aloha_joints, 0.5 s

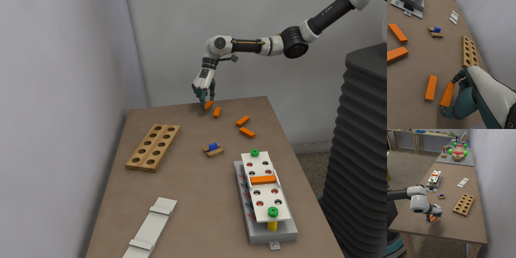R joints 29 34 70 58 -76 -49, 536 -422 48, 0 0 -100, 80 61 0, 39, tips 15 11 125, 15 85 125, 6 44 64, -10 42 57, -21 40 51. Torso joints 376. Base. Camera 939 636 667, -25 -80 -55, -93 36 -10
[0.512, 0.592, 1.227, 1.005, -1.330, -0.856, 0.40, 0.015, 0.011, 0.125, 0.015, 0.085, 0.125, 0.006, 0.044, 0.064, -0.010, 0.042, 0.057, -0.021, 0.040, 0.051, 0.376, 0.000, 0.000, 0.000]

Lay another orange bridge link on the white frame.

[0.495, 0.415, 1.463, 0.591, -1.327, -0.307, 0.25, 0.016, 0.029, 0.122, 0.016, 0.067, 0.123, 0.006, 0.045, 0.063, -0.010, 0.043, 0.056, -0.021, 0.041, 0.051, 0.376, 0.000, 0.000, 0.000]
